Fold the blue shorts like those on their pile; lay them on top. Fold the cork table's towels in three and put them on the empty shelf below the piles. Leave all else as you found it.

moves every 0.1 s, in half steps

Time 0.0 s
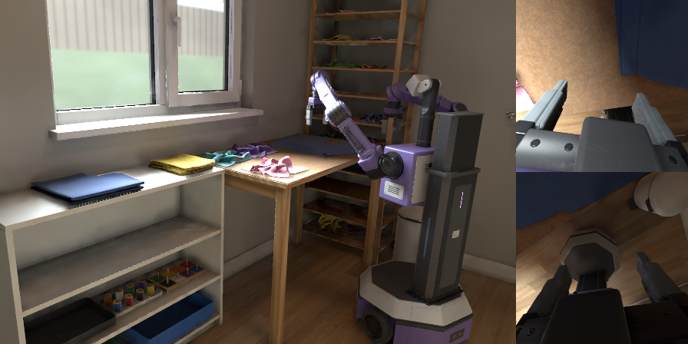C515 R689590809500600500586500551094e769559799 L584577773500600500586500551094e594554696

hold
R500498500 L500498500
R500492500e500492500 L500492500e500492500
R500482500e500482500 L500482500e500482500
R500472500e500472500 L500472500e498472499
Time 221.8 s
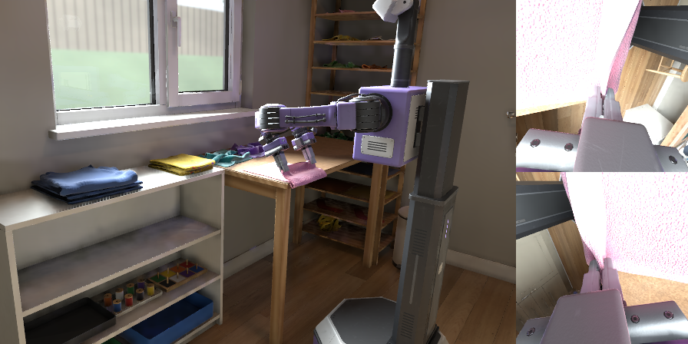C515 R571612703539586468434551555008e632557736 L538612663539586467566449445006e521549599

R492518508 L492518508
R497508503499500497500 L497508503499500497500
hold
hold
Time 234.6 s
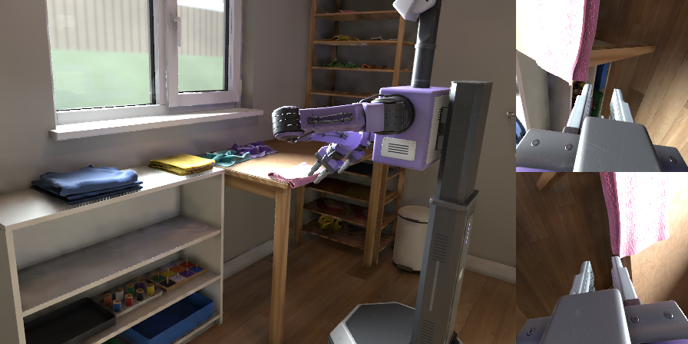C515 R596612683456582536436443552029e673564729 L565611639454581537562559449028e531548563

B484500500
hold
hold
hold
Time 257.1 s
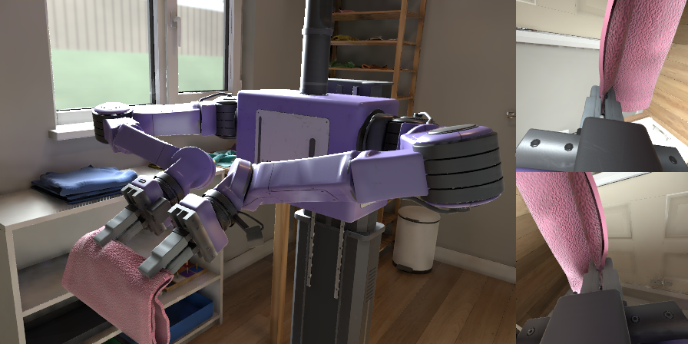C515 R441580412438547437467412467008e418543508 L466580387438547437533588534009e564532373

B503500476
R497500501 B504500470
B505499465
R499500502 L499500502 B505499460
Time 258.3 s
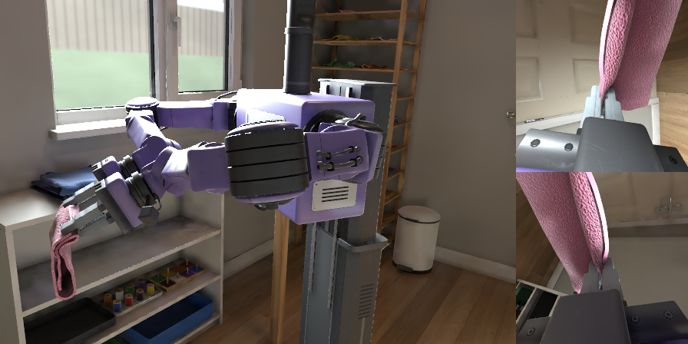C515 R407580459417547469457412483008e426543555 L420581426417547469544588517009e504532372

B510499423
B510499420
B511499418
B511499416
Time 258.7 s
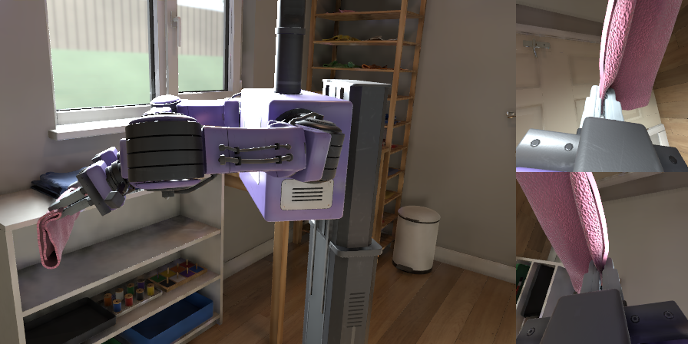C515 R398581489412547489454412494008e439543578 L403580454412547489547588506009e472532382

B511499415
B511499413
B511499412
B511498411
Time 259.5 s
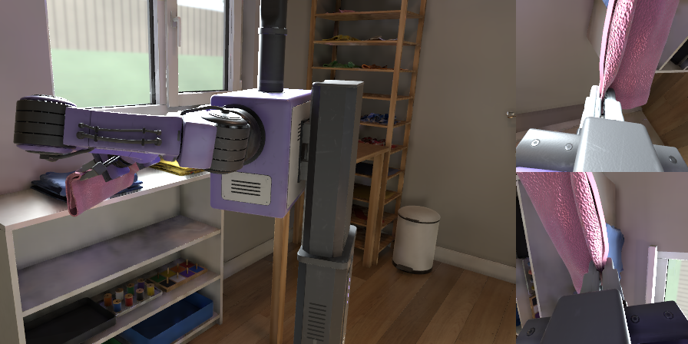C515 R404581558418547534457412517008e484543615 L391581525418547534544588482009e415532428

B511498416
B511498418
B510498420
B509498422
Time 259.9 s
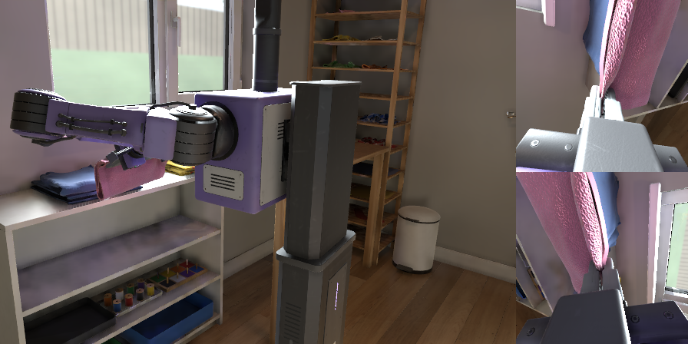C515 R419581588429547553462412527008e511543623 L398581559429547553538588472009e398532459

B509498425
L503498499499500502500 B509498428
B509498432
L500500500 B508498436
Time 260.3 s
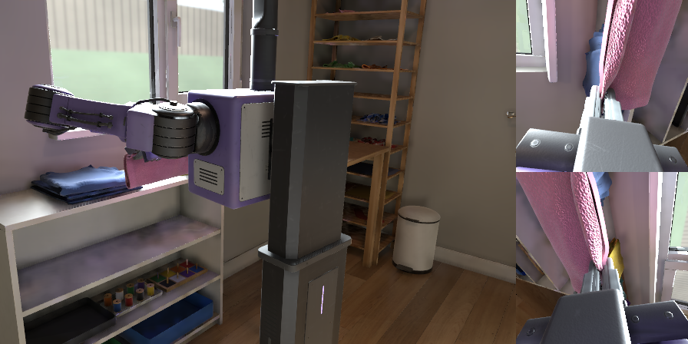C515 R438581610442547567469412535008e535543625 L412580586442547567531588465009e390532489

B507498440
B506498444
B506498448
L499500497 B506498453
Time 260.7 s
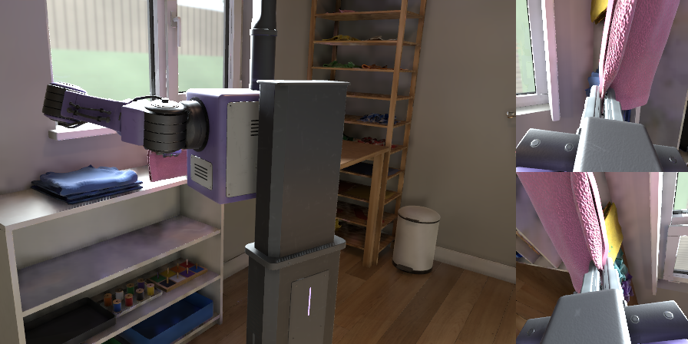C515 R456580624454547575475412540008e554543622 L426580605454547575524588460009e388532513

B505498458
R498500499 B504499464
B503499468
B503499472
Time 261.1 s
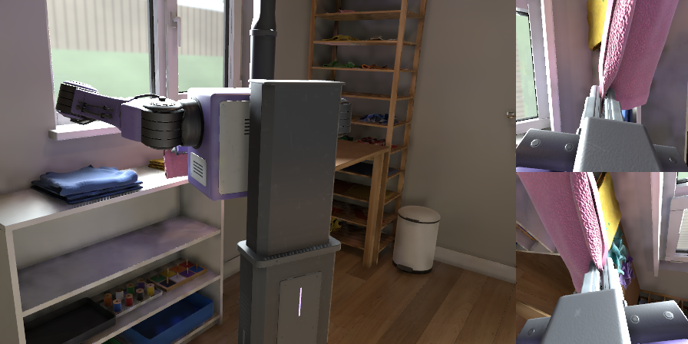C515 R468581631462547580480412542008e566543619 L436581616462547580520588458009e389532528

B502499478
B502499484
R498500499499500502500 L496498498 B501499490
hold
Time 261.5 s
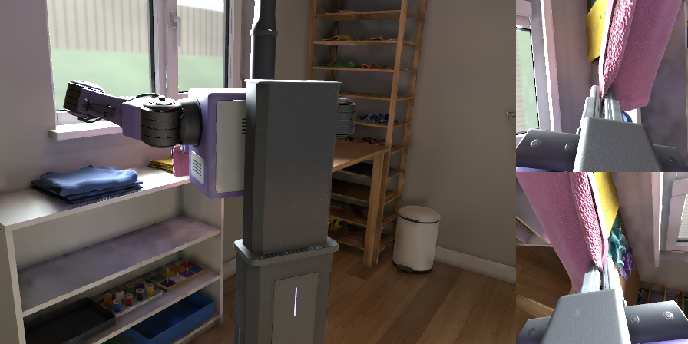C515 R474581634466547582482412543008e571543617 L441580620466547582518588457009e390532535

hold
L501500498
hold
hold
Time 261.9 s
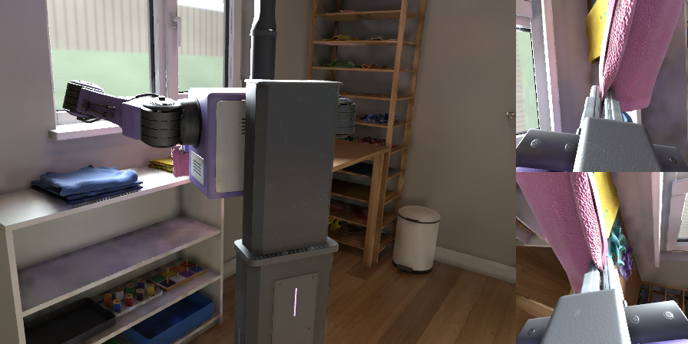C515 R474581634466547582482412543008e571543617 L441580620466547582518588457009e390532535

hold
hold
B500500500
hold
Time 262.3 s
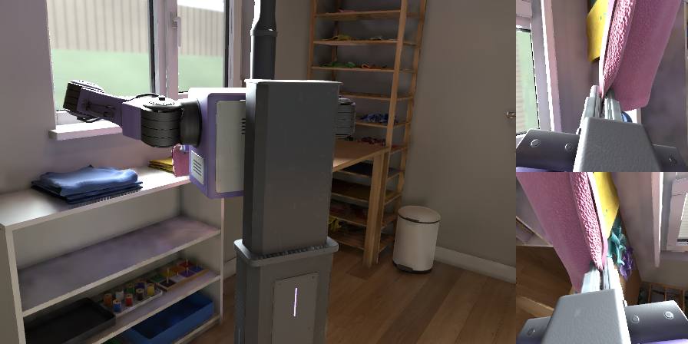C515 R474581634466547582482412543008e571543617 L441580620466547582518588457009e390532535

hold
hold
hold
hold
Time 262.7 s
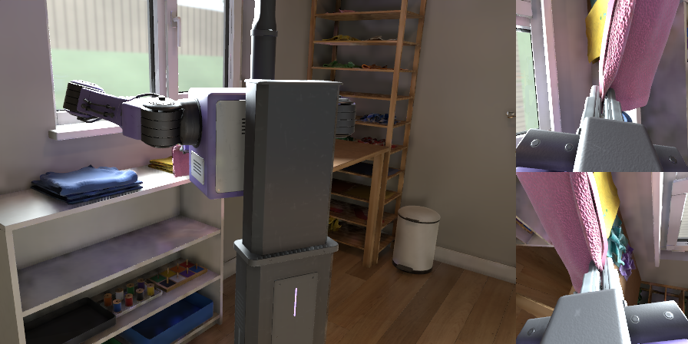C515 R475581634466547582482412543008e571543617 L442580620466547582518588457009e390532535

hold
R500504500 L500504500
R500512500e500512500 L500512500e500512500
R500522500e500524500 L500522500e500524500
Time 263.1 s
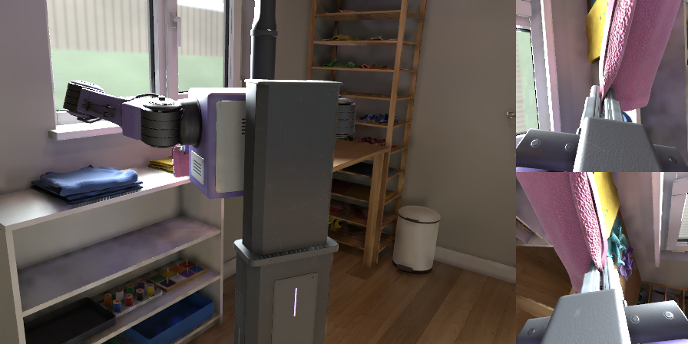C515 R474581634466547582482412543008e571544617 L442581620466547582518588457009e390533535

R500532500e500534500 L500532500e500534500
R500540500e500540500 L500540500e500538500
R500548500e500546500 L500548500e500546500
R500556500e500552500 L500556500e500552500
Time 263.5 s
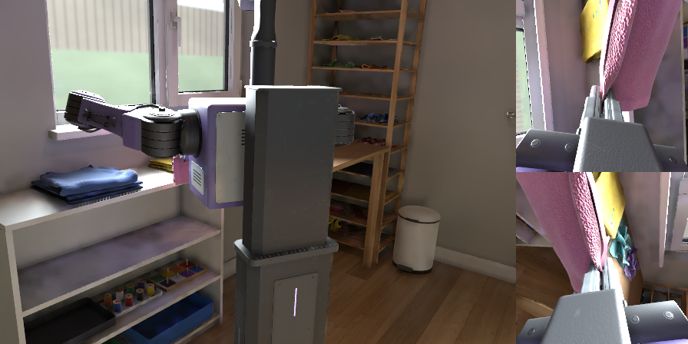C515 R474589634466547582482412543008e571551617 L441589620466547582518588457009e390540535

R500558500e500554500 L500558500e500554500
R500558500e500554500 L500560500e500554500
R501552498e500554500 L500554500e500552500
R501552498e500554500 L501552498e500552500
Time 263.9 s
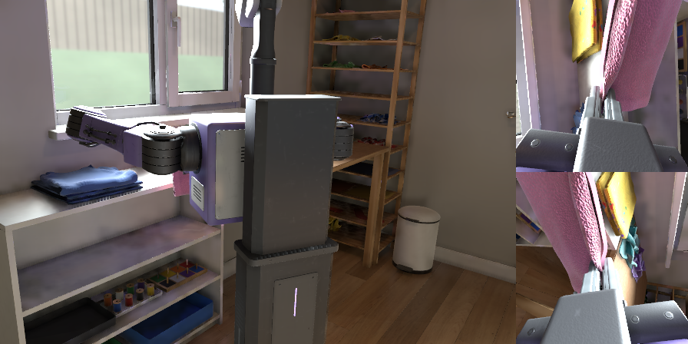C515 R474600634466547582482412543008e571561617 L441600620466547582518588457009e390550535

R500550500e500552500 L501550498e500552500
R500552500e500550500 L500550500e500552500
R500548500e500548500 L500548500e500550500
R500548500e500548500 L500548500e500548500
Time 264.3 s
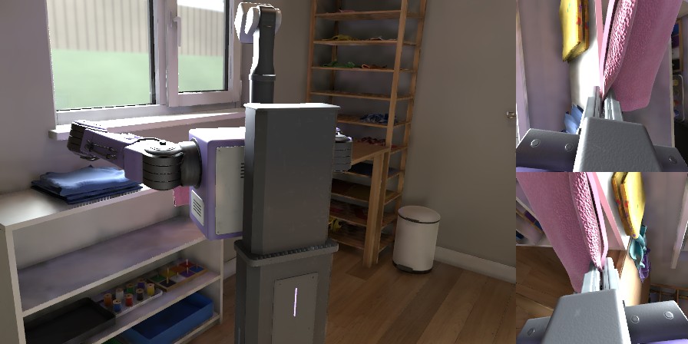C515 R474609634466547582482412543008e571571617 L441609620466547582518588457009e390560535

R500546500e502548501 L500546500e500546500
R502548501e502550501 L500550500e500548500
R500550500e502552501 L500550500e500550500
R500550500e500552500 L500550500e500552500
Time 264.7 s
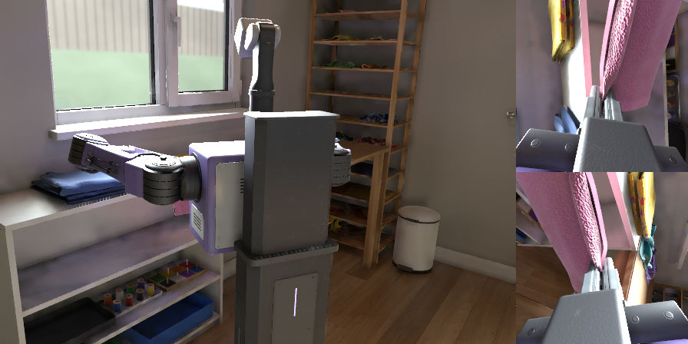C515 R474619634466547582482412543008e571580617 L442618620466547582518588457009e390569535

R500550500e500550500 L500548500e500550500
R500546500e500548500 L500548500e500548500
R500548500e500548500 L500550500e500548500
R500546500e500548500 L500546500e500548500
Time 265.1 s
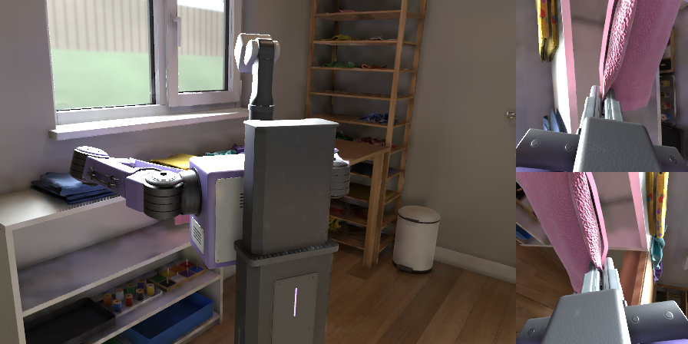C515 R474628634466547582482412543008e571589617 L442628620466547582518588457009e390578535

R501544498e500546500 L500544500e498544499
R501540498e502542501 L501540498e498540499
R500540500e502540501 L501540498e500540500
R502542501e500542500 L500542500e500542500
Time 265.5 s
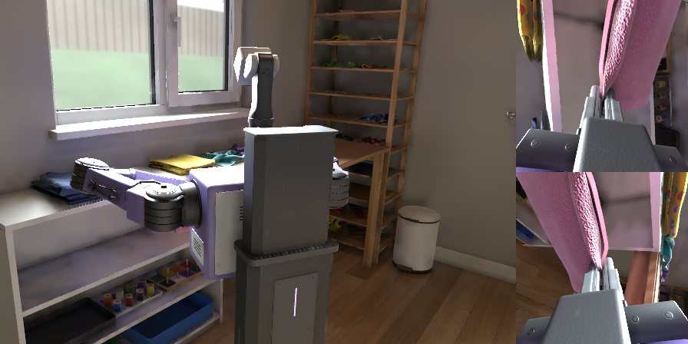C515 R474636634466547582482412543008e571597617 L442636620466547582518588457009e390586535

R500546500e500546500 L500546500e500544500
R500546500e500546500 L500546500e500544500
R500544500e500546500 L500544500e500544500
R500544500e500544500 L500544500e500544500
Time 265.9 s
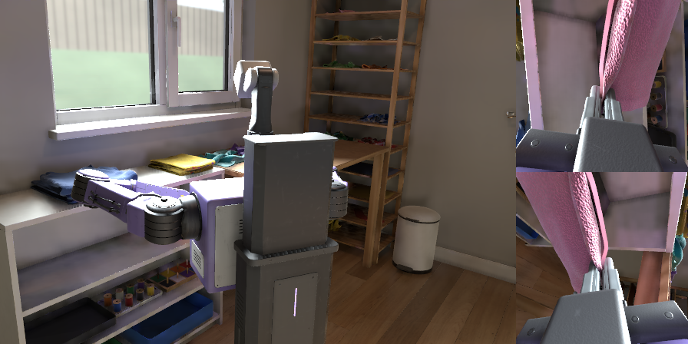C515 R474644634466547582482412543008e571606617 L442644620466547582518588457009e390594535

R500542500e500544500 L500542500e498544499
R500538500e500540500 L500538500e498540499
R500536500e500536500 L500534500e499536497
R501532498e502538501 L500532500e499538497
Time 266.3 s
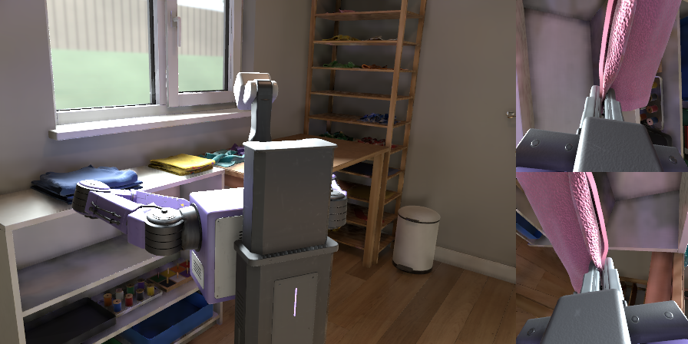C515 R474652634466547582482412543008e571613617 L441651620466547582518588457009e390602535

R501528498e502536501 L501528498e499534497
R500518500e504528500 L498518499e501524498
Re500512500 L500508500
hold
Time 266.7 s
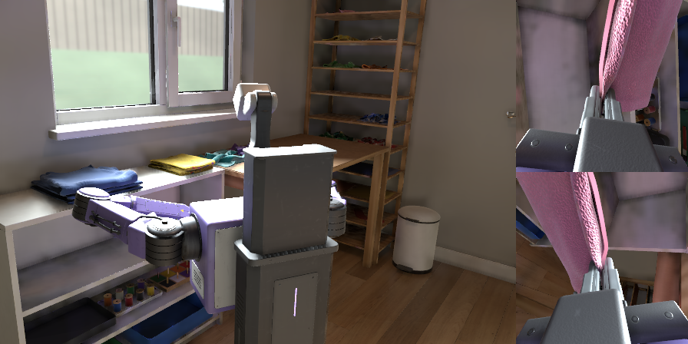C515 R474655634466547582482412543008e571618617 L441655620466547582518588457009e390607535

hold
hold
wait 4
B500500507
B500500522
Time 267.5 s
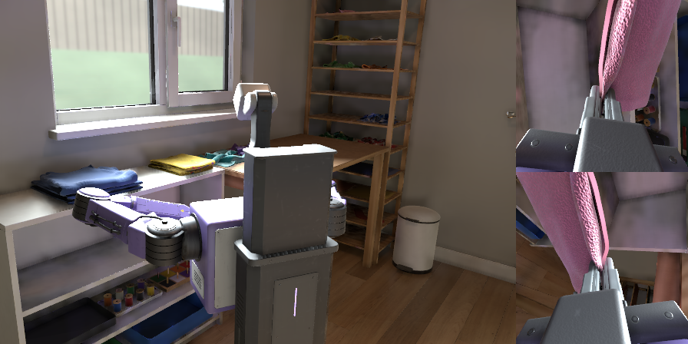C515 R474656634466547582482412543008e571618617 L441655620466547582518588457009e390607534

L499500497 B500500536
L497500497 B500500540
B500500529
hold
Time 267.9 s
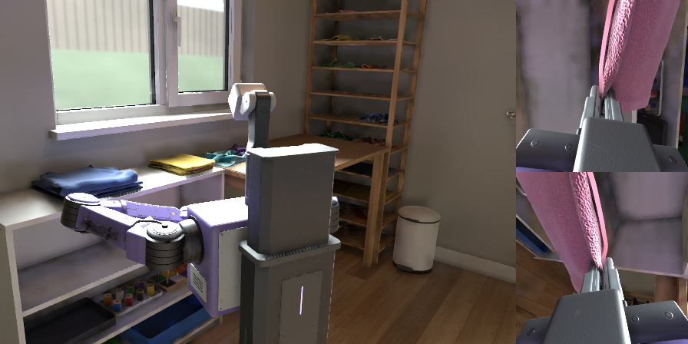C515 R461656629458547578478412541008e559618623 L429655612458547578522588459009e387607521

L503500503
R502500501
L500500500
hold
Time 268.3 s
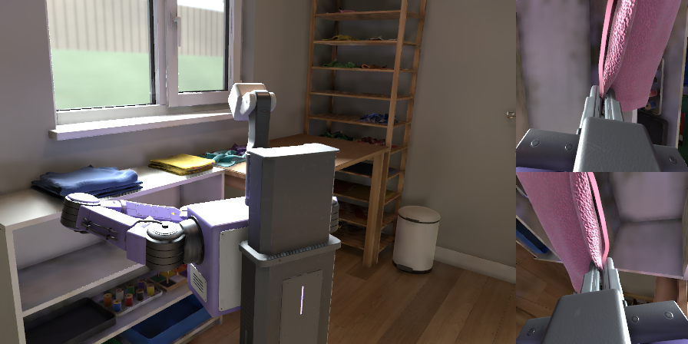C515 R461656629458547578478412541008e559618623 L430655612458547578522588459009e387607522

hold
hold
hold
hold
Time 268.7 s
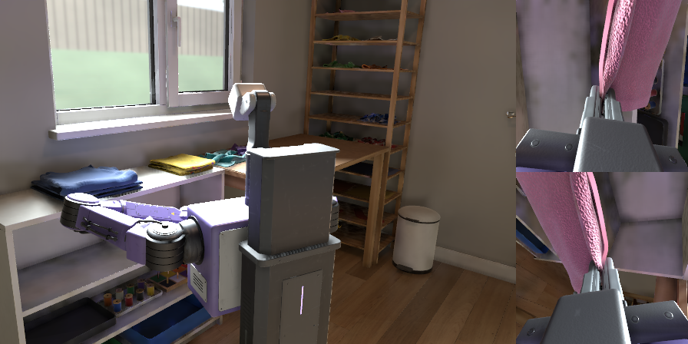C515 R461656629458547578478412541008e559618623 L430655612458547578522588459009e387607522

hold
hold
R486498518502494501500 L490498513502494501500
R470496537504488502500 L480496526504488502500
R461496553505484504500 L471496535505484504500
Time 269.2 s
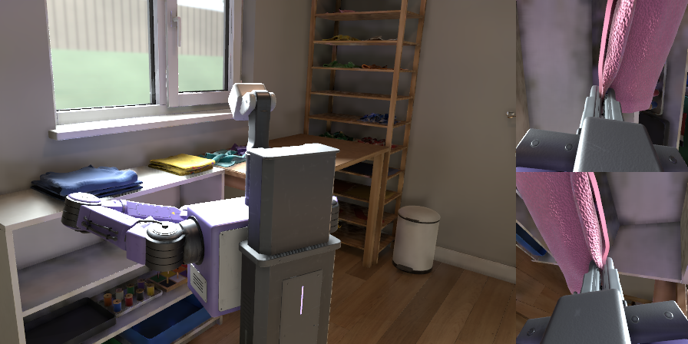C515 R459655632455546577477411540008e559617623 L428655614455546577523589461008e388607523

R459496552505484504500 L471498535505484504500
R459494552507484505500 L471496535505484504500
R459494552505484504500e503498499 L471496535505484502500e515510524
R459496552505482504500e502502501 L470496537507484503500e515512524
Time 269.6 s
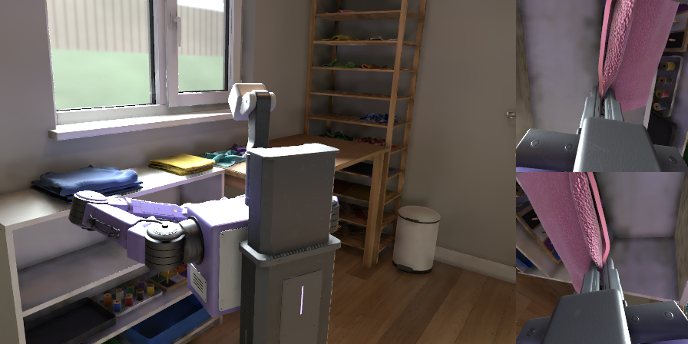C515 R451655642447542573476409534008e560615623 L422654621446542573524591465008e391607528

R459494552505482504500 L471496535507484503500e517510525
R459494552507482503500 L471494535507484505500e517510525
R460494550507484503500 L473496536505484504500e519508526
R464498552507486505500 L476498540505486504500
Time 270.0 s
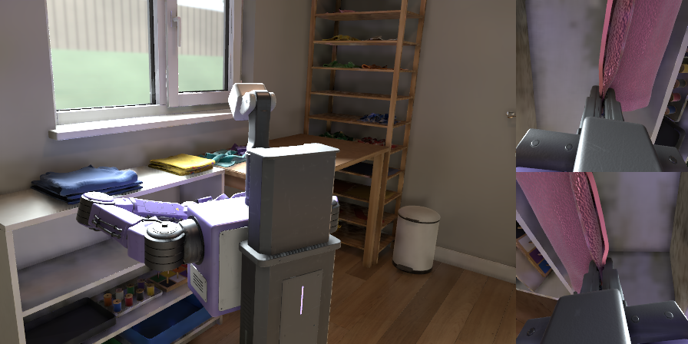C515 R443654652438539569474408529008e559615623 L417654628438538568526592471008e394609533

R468500552505488504500 L479500543505490504500
R473500551505490504500 L481500544505492504500
R473500551505490504500 L481500542505492504500
R475500552505490504500 L483500543505492504500
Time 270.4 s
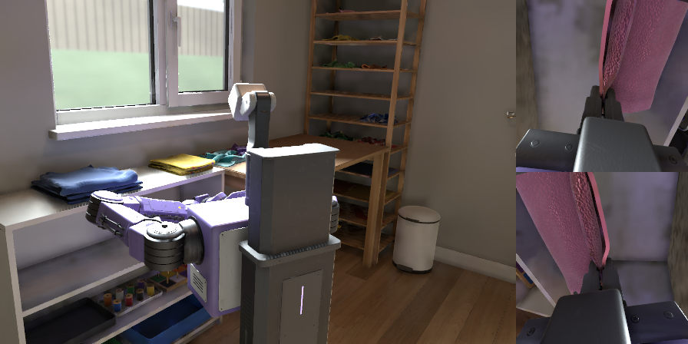C515 R438654661433535565475406525008e556615623 L413654636432535565525594475008e399610538

R475502552505490504500 L484502545505492504500e527516527
R475502552505490504500 L482502545505492504500
R475502552505492504500 L482502545505492502500
R475500552505492504500 L482500545505492504500
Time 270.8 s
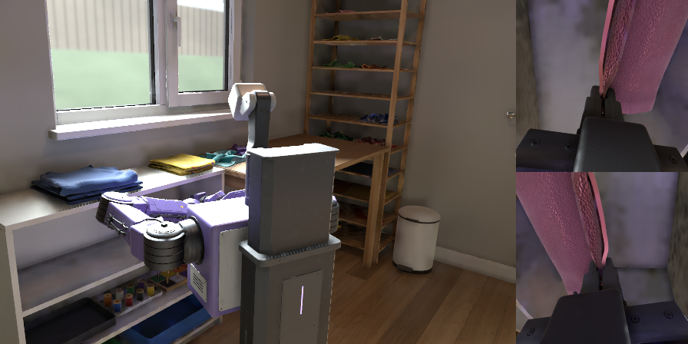C515 R433655671428532562476405521008e552616622 L409655644428532562524595479008e404612543

R476500549505492504500 L484500541503492503500
R484500532 L490500528
L495500511502498501500
hold
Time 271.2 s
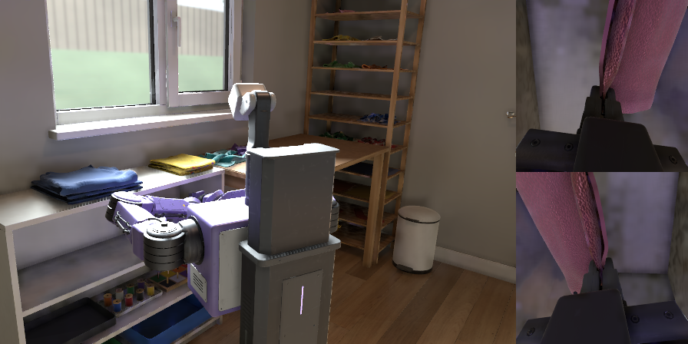C515 R430655678426530560477405519008e548616622 L407655650425530560523595481008e409613547

hold
hold
R500500500502498501500
hold
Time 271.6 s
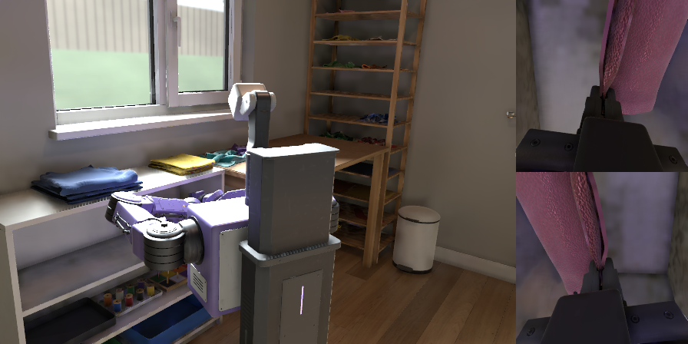C515 R430655678426530560477405519008e548617622 L407655650425530560523596481008e409613547

hold
hold
hold
hold
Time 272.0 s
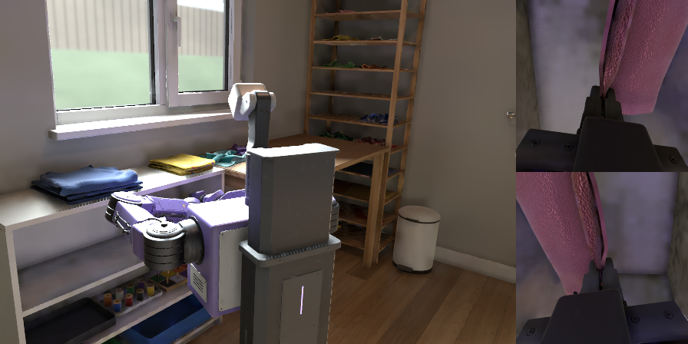C515 R430655678425529559477404518008e549617622 L407655650425530560523596481008e409613547

hold
hold
hold
hold
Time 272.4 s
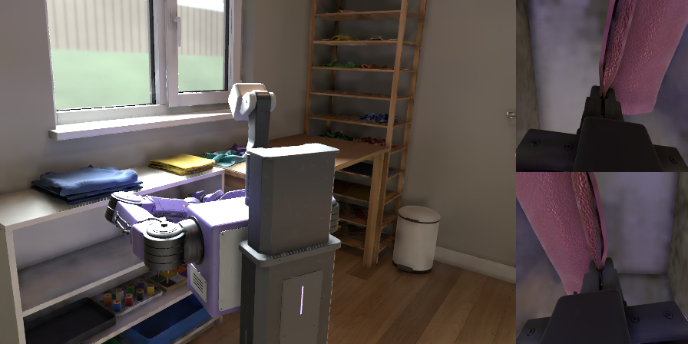C515 R430655678425529560477404518008e549617622 L407655650425529560523596481008e409613547

hold
hold
hold
hold
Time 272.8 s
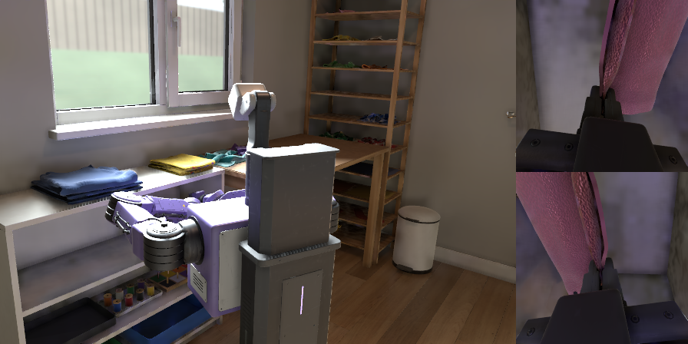C515 R430655678425529560477404518008e549617622 L407655650425530560523596481008e409613547

hold
hold
hold
hold
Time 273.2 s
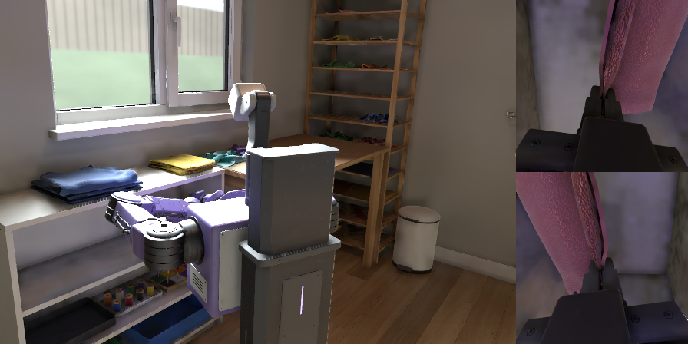C515 R430655678425529560477404518008e549617622 L407655650425530560523596481008e409613547

hold
hold
R491500516502500501500 L493500516502498501500
R484502532 L484502532504498502500
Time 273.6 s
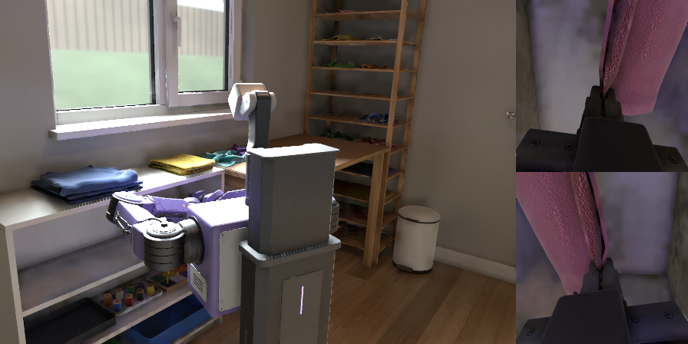C515 R429655679425529560477404518008e548617622 L406655651425529560523596482008e409613547

R479506543503500503500 L479506543503500503500
R481506544503500503500e464524493 L479506543e527516518
R481504544503500503500e465534491 L479504543503500503500
R481502544503500503500e459530488 L479504543
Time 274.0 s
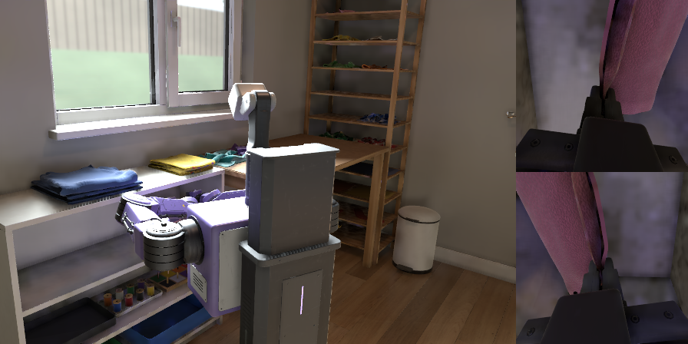C515 R425656687425527560479404517008e541620620 L402656659424527560521596483008e415616551

R479504543503500503500e454528486 L479504543503500503500
R479502543e446522483 L479504543
R480506541504502502500 L480506541503502503500
R483506538 L482506540
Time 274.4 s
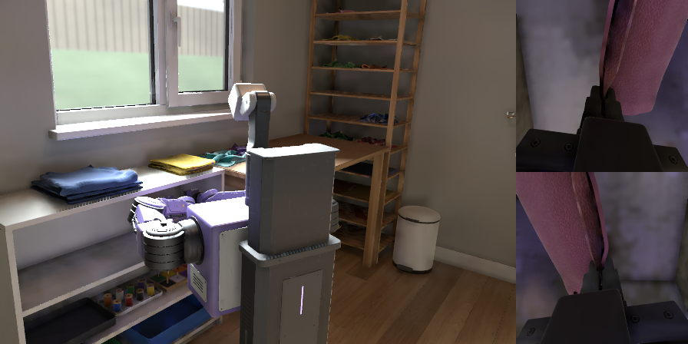C515 R420657695424525560480403516008e531624617 L398657667424525560519597484008e423619555

R496512520 L496512520502500501500
R511516500500500500500e510520502 L511516500499500497500
R520520485499500497500e539524511 L520522485
R523520482497500497500e545522511 L522522481497500497500
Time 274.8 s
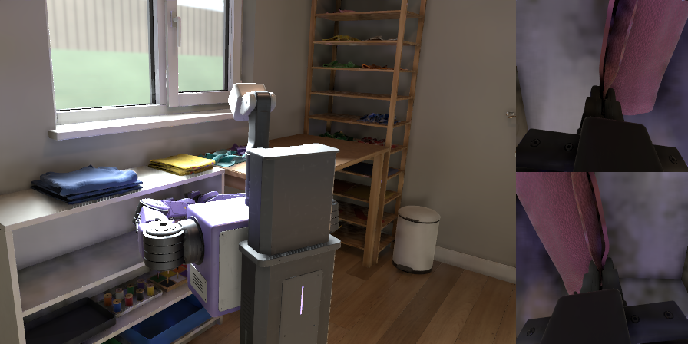C515 R422661696425527560479404516008e531627616 L400660668425526560520597484008e426621556

R522520481497500497500e539516511 L522522479498500495500
R522516481497500497500e537510510 L522518481498500495500
R522514481497500497500e535506509 L522516481497500497500
R522514481497500497500e534504508 L522514481497500497500
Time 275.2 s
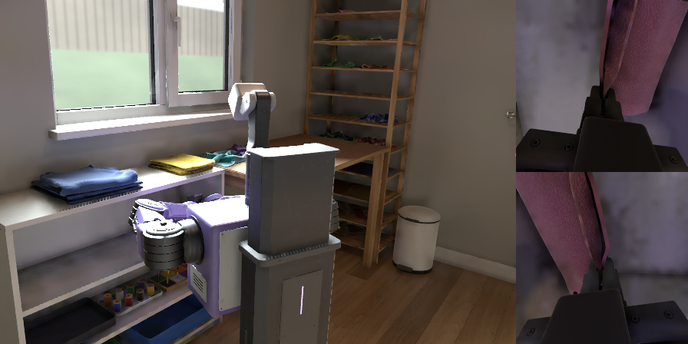C515 R426664692426530560477405519008e538629618 L404664664425529560523596482008e423621555

R523516482497500497500e531502509 L522514481495500496500
R523516482497498497500e532504507 L523516484
R521518483498498495500e529506504 L521520483495498496500
R520522485496500494500 L521524483496498494500
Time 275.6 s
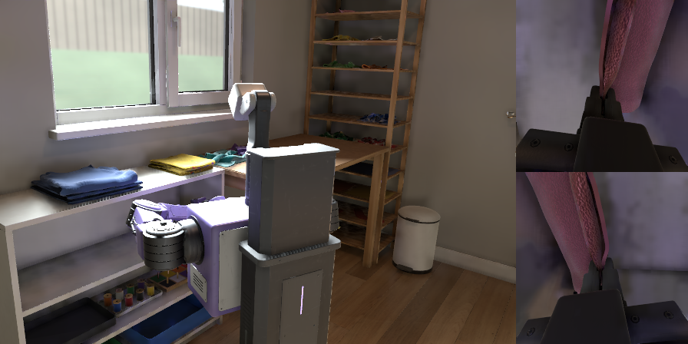C515 R431667689426533559474406520008e544630620 L408667661426533559526594479008e422621554

R518526484496500494500 L518524484496500494500
R520524485496500494500 L518524484496500494500
R518524484496500494500 L518524484494500493500
R519524487496500494500 L520524485494500493500
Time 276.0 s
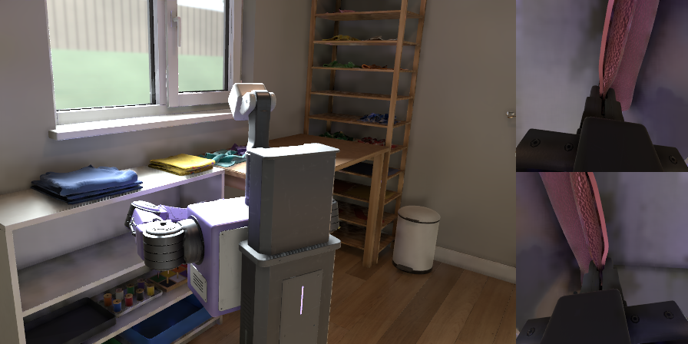C515 R434672686428537558471407523008e548631620 L412672658428538558529593476009e421622554

R511516490 L511516490
hold
R501502498498500499500
hold
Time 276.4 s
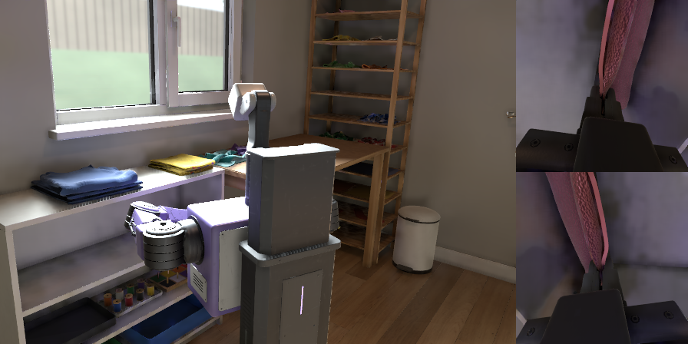C515 R435673685428539558470408524008e549631620 L413673657428539557530592476008e421623553

hold
R504506495499500497500 L504506495499500497500
R509512491497500497500 L509512491497500497500
R512518488496500494500 L512518488495500496500
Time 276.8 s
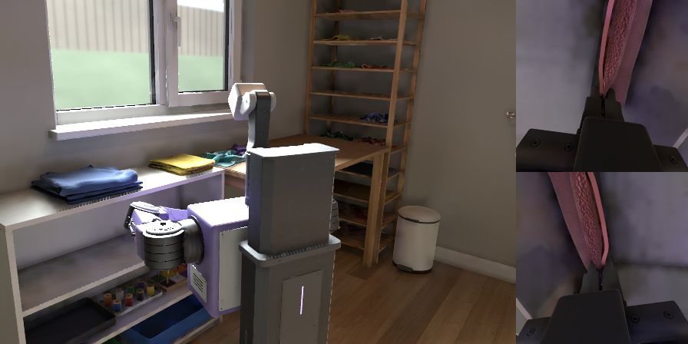C515 R436675684429540557469408525008e550631620 L414675656429540557532591475008e420623553

R512518488496500494500 L511518490495500496500e497512497
R511518490496500494500 L511520490496500494500
R511518490495500496500 L509520489
R509518489 L509518489497500497500
